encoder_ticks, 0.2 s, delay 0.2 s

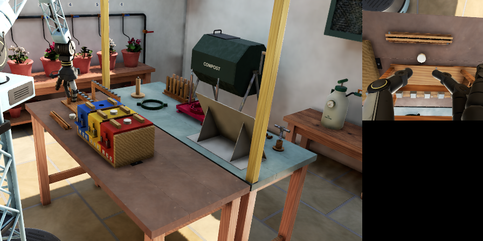R joints -8 49 -4 108 3 21 -49, 704 48 135, 6 -3 -100, 61 79 2, 48, tips 0 -37 176, 30 125 157, 0 34 178, -30 125 157. Torso joints 618. Base. Camera -967 -970 832, 90 20 -40, 25 -97 7
1959,2601,2007,3271,2077,2284,1488,48,0,-37,176,30,125,157,0,34,178,-30,125,157,618,0,0,2048

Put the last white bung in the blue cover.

1960,2678,2008,3251,2099,2222,1468,49,0,-37,176,30,124,156,0,34,178,-30,124,157,618,0,0,2048
